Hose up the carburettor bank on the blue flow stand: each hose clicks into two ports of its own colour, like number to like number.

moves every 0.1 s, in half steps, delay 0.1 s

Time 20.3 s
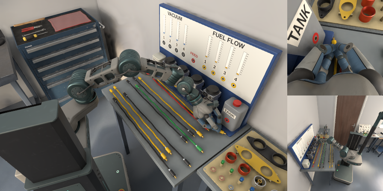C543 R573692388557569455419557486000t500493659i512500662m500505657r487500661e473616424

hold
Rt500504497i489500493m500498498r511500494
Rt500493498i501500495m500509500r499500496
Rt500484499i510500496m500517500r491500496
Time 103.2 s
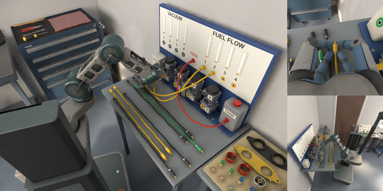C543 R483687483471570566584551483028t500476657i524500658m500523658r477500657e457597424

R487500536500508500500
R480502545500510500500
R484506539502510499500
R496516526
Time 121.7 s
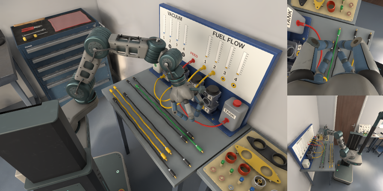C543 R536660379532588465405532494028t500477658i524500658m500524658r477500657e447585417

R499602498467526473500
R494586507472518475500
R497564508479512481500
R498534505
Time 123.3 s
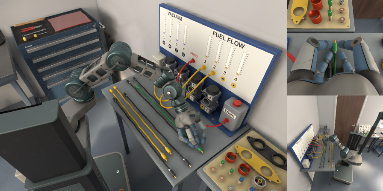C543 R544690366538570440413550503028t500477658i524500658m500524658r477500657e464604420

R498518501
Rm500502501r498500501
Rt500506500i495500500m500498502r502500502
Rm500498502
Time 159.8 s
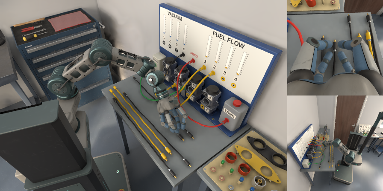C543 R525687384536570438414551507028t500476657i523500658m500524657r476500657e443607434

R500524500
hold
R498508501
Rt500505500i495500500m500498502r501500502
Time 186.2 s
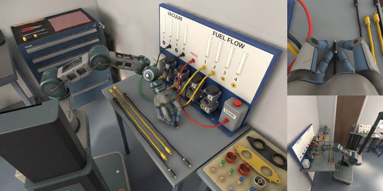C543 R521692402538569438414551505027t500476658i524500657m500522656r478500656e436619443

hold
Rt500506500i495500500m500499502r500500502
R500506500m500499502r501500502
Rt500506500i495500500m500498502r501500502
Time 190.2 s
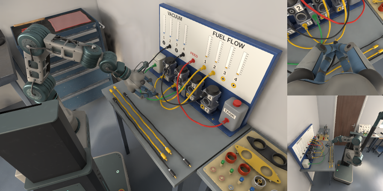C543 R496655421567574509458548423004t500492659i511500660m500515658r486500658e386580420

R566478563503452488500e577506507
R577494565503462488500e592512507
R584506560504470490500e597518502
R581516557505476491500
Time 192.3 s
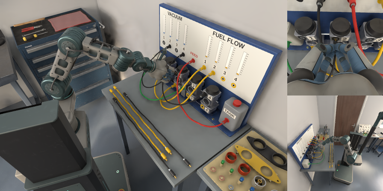C543 R522660458562565544503554416003t500492659i511500660m500515658r486500658e419588427

hold
hold
R507500506
R509500507
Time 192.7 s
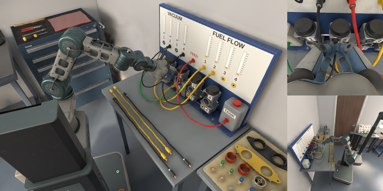C543 R523660459562565544502554416003t500492659i511500660m500515658r486500658e419588427

R515500511
R519500514
R524498520
R528500525
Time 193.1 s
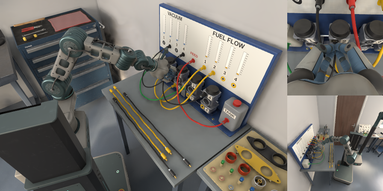C543 R524660459562566543502554416004t500492659i511500660m500515657r485500657e421589428

R527500523
hold
hold
hold
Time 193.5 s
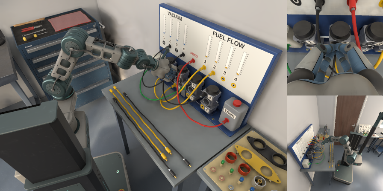C543 R525660460561566543501553415004t500492659i511500660m500515657r485500658e421589428

R508500508i488500493
R499500498t500503497i494500495m500495497r505500497
R498498496t500492498i504500497m500503499r497500499
R497492497t500485499i511500498m500508500r492500500
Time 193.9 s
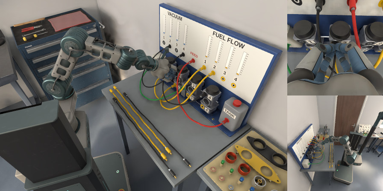C543 R525660460562565544503554416005t500492659i512500659m500515657r485500657e420589428

R488480492t500486499i511500499m500508500r492500500
R476468484498498501500t500491500
R459462474491486504500
R440468467483470507500
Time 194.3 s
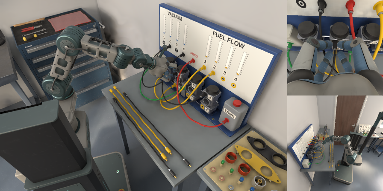C543 R521655457561566544504553415027t500477657i522500657m500523657r477500657e417587427

R425480477476458510500
R413492495471450512500
R403500513469446513500
R397500524471444512500
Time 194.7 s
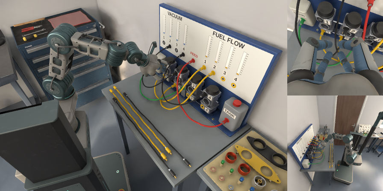C543 R504652454543577547528538412028t500476657i523500658m500524657r476500657e411583424

R395498529473442514500
R393500530477440512500
R394500532481440512500
R394502532485440515500
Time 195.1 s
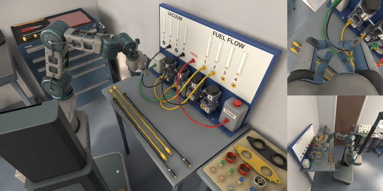C543 R479652460515589543564525427028t500476657i523500658m500524657r476500657e403580427

R395508529491438515500e501506502
R400520525500438515500
R410548512512442519500
R428578500524448520500
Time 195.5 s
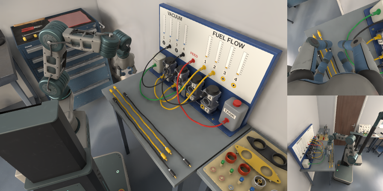C543 R459655464491590542585529456028t500476657i523500658m500524657r476500657e403580427

R450600489535458520500
R464606483537468517500
R478592483534480514500
R486568487524486510500
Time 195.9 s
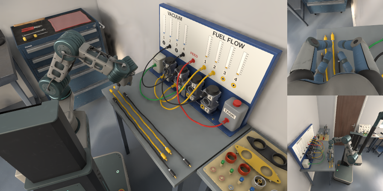C543 R448675462466576556588547490028t500476657i523500658m500524657r476500657e416589421

R492536492512494503500
R497512497503498501500
hold
hold
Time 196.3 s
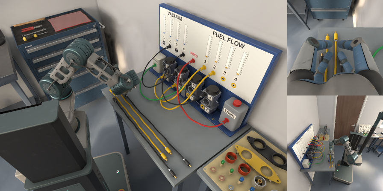C543 R447681460461570560586551498028t500476657i523500658m500524657r476500657e424596417

R486502528
R471510554
R467530560500500500500
R474550546
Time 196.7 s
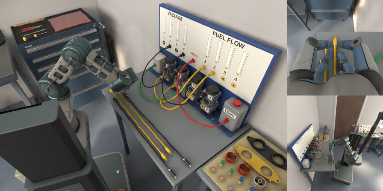C543 R442684469461570560586551498028t500476657i523500658m500524657r476500657e421596421

R486552523
R495542509
R500524500
Rm500501501r499500501
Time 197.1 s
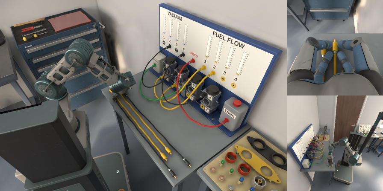C543 R440692472461569560586551498025t500476657i523500658m500520656r480500656e423599422

Rt500505500i495500500m500499502r501500502
hold
Rt500505500i495500500m500499502r501500502
Rt500505500i495500500m500499502r502500502
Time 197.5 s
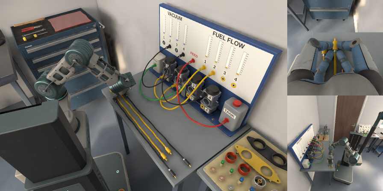C543 R440693472461570560586551497017t500481657i519500658m500517656r483500656e423599422

Rt500505500i495500500m500498501r502500501
Rt500505500i495500500m500497501r500500501
Rt500505500i495500500m500501500r498500500
Rt500505500i495500500
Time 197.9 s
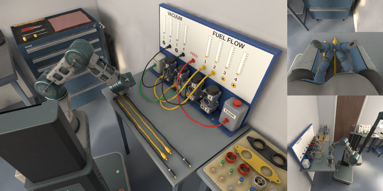C543 R440693472461570560586550497010t500486658i514500658m500516657r484500657e423599422

Rt500505500i495500500m500502500
Rt500506500i494500500
Rt500506499i493500499r498500501
Rt500508499i492500499m500502501
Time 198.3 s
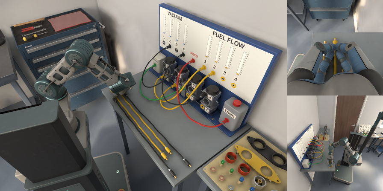C543 R440693472461570560586551497007t500490659i511500659m500516656r484500656e423599422

Rt500503498i490500498
Rt500510495i486500493m500493498r507500498
Ri486500492m500492497r507500497
hold
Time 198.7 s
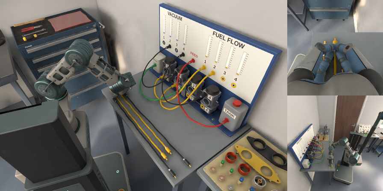C543 R440693472461570560586551497006t500491659i510500660m500516657r484500657e423599422

hold
hold
hold
hold
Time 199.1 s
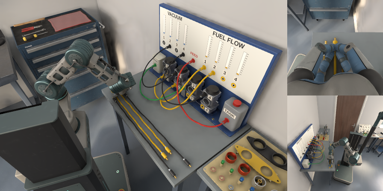C543 R440693472461570560586551497006t500491659i510500660m500516657r484500657e423599422

hold
hold
hold
hold
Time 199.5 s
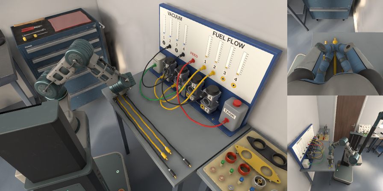C543 R440693472461570560586551497006t500491659i510500660m500516657r484500657e423599422

R499474503
R499444503
R502418499500502500500m500493497r507500497
R507406495498504501500
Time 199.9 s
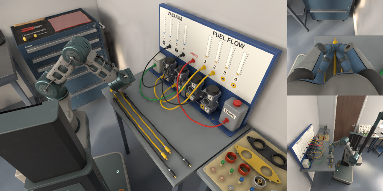C543 R440683472462570560586550497006t500491659i510500660m500516657r484500657e419594423

R521400489496512502500
R537400480495520504500
R552408469493526505500e506454498
R563418458494532507500e518454492
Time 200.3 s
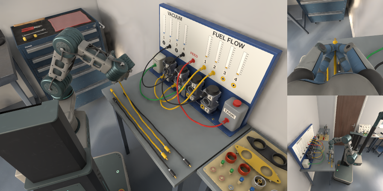C543 R446664469467572561585551486006t500491659i510500660m500516657r484500657e416586423

R572438445494534507500e527470482
R580456432494536507500e538480473
R581476424497536508500e545490463
R583490419497534508500
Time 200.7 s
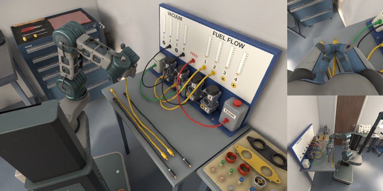C543 R462652458480574564576553462006t500491659i510500660m500516657r484500657e420579420

R580498418499534507500e546496450
R579500419501534506500e545492446
R580500418501534506500e543496443
R579500419502534506500e542504441
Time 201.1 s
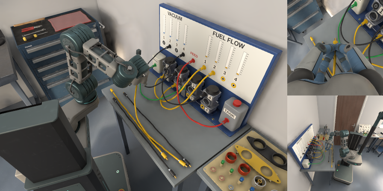C543 R482652439494574567559557443006t500491659i510500660m500516657r484500657e433578407

R579500419502534506500e543504436
R580500418504534505500e541506433
R579500419505532507500e540508431
R577500420507532506500e541510428
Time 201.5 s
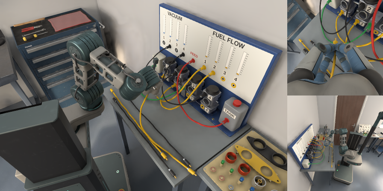C543 R498652424506572569543560433005t500491659i510500660m500516657r484500657e440579397

R579500419507532506500e539514429
R580502418509534507500e538518425
R579500419511534506500e537518423
R579500419511532506500e537522423
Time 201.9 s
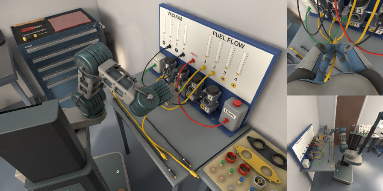C543 R515652408518569570523566429005t500491659i510500660m500516657r484500657e450582381

R580504423513532505500e537528423
R582512428516532506500e537534428
R585530444517534508500
R584550467518536507500
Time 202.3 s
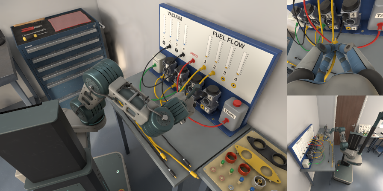C543 R533654392530564571502574433005t500491659i510500660m500516657r484500657e459588365

R574572501518532507500
R561584526518528506500
R547586539515522505500
R533580542512518502500
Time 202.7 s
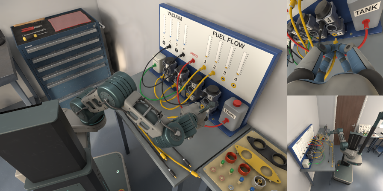C543 R549669393542556571484582444005t500491659i510500660m500516657r484500657e468598360

R515568546507512501500
R497556549
R485536552
R483518546
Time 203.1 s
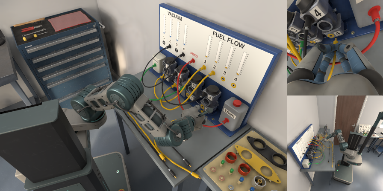C543 R551682403546554571479584450005t500491659i510500660m500516657r484500657e474604364

R488504529
R494502511
hold
hold
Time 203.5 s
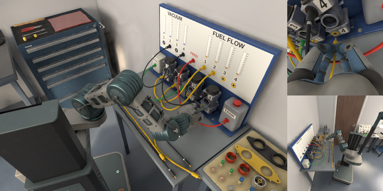C543 R549684407546554571480584449005t500491659i510500660m500516657r484500657e473603368

hold
hold
R511498506500496500500
R521498513500492500500
R521500513500492500500
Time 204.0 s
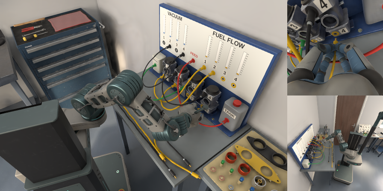C543 R549683408545554571480584449005t500491659i510500660m500516657r484500657e474603368

R517500510
R515500511
R514500512
R508500509
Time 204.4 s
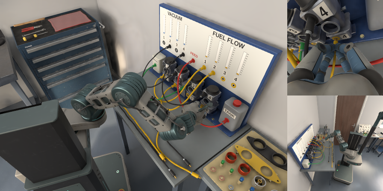C543 R553683411542554573482584448005t500491659i510500660m500516657r484500657e477606369

hold
R504500505
hold
R507500506
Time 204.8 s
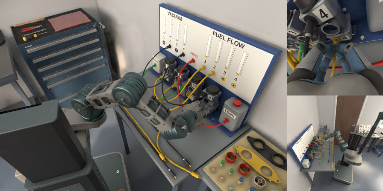C543 R554683411542554573482584448005t500491659i510500660m500516657r484500657e477606370

R513500510
R519500514
R523500518
R525500522501500497500
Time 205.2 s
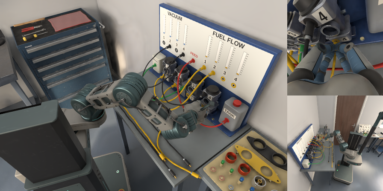C543 R555683412542554572481583448005t500491659i510500660m500516657r484500657e478607370

R522500521
R515498515
hold
R511500517
